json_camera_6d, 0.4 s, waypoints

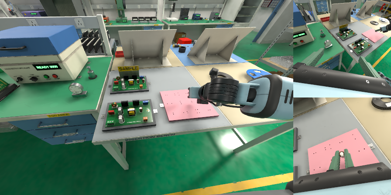R 244 -16 509, 6 2 100, 100 6 -6, 15. L -423 -9 197, 44 -16 88, 81 50 -32, 110. Base. Head -3 45. Camera 420, 0 -70 -71
{"right": {"position": [0.244, -0.016, 0.509], "rotation": [0.057, -0.998, 0.012, 0.997, 0.056, -0.056], "gripper": 0.015}, "left": {"position": [-0.423, -0.009, 0.197], "rotation": [0.393, -0.851, -0.348, 0.806, 0.501, -0.315], "gripper": 0.110}, "base": [0.000, 0.000, 0.000], "head": [-0.057, 0.790]}

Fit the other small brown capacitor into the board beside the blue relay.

{"right": {"position": [0.153, -0.022, 0.472], "rotation": [-0.335, -0.941, -0.042, 0.883, -0.330, 0.333], "gripper": 0.000}, "left": {"position": [-0.423, -0.009, 0.197], "rotation": [0.394, -0.851, -0.348, 0.806, 0.502, -0.315], "gripper": 0.110}, "base": [0.000, 0.000, 0.000], "head": [-0.054, 0.790]}
